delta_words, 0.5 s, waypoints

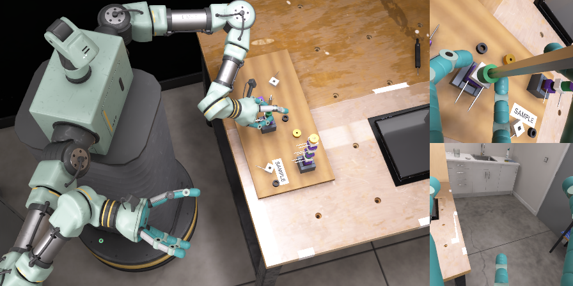R -88 1186 334, 98 7 -20, -21 35 -91, 142, tips 0 -82 147, 71 41 147, -71 41 147. L 143 1631 837, 76 63 17, 65 -75 -14, 61, tips 0 62 147, 39 -23 146, -7 -4 147. Camera 1749, -2 91 41, 100 2 0

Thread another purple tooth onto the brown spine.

R near 1 tipaway 0 L left 71 down 2 near 15 tipnear 3 ccw 13 tipleft 14 close 1t500500499i500500501m500500500
